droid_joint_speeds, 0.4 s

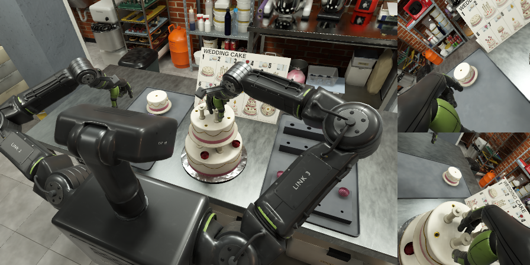R joints 131 31 -111 104 110 -51 25, 459 -23 268, -1 0 -100, 70 71 -1, 32, tips 15 23 125, 24 70 125, 6 70 125, -10 42 59, -22 41 54. L joints 143 78 -120 116 86 -75 38, 438 354 245, -1 -1 -100, -100 0 1, 57, tips 15 2 124, 15 -96 126, 6 -44 74, -10 -40 66, -22 -39 59. Torso joints 443. Base. Camera -148 -251 826, 64 32 -70, 38 -92 -7

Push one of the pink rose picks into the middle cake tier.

[0.02, 0.00, 0.04, -0.04, 0.05, -0.06, -0.04, 0.63, 0.000, 0.000, 0.000, 0.000, 0.000, 0.000, 0.000, -0.002, 0.003, 0.000, -0.002, 0.011, 0.000, -0.001, 0.010, 0.00, 0.00, 0.00, 0.00, 0.00, 0.00, 0.00, 0.41, 0.000, 0.000, 0.000, 0.000, 0.000, 0.000, 0.000, 0.000, 0.000, 0.000, 0.000, 0.000, 0.000, 0.000, 0.000, 0.000, 0.000, 0.000, 0.000]
